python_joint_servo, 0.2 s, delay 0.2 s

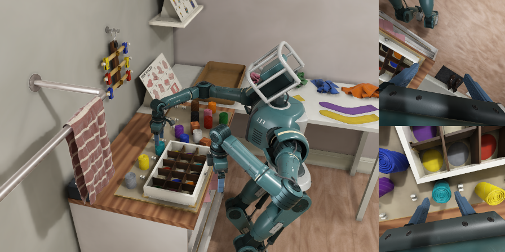R joints 86 33 -86 70 -94 91 -123, 573 -223 104, 0 0 -100, 36 93 0, 61. L joints 112 72 -82 115 -69 114 -132, 351 328 290, -1 -1 -100, 0 100 -1, 110. Torso joints 371. Base. Camera 561 1368 1210, -8 -84 -54, -100 9 0
right.servo_j([1.501, 0.584, -1.495, 1.220, -1.642, 1.587, -2.146])
right.gripper.move(0.061)
left.servo_j([1.959, 1.255, -1.423, 2.002, -1.210, 1.982, -2.306])
left.gripper.move(0.110)
torso.move(0.371)
base.move(0.000, 0.000, 0.000)

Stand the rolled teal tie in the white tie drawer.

right.servo_j([1.472, 0.583, -1.505, 1.217, -1.659, 1.555, -2.144])
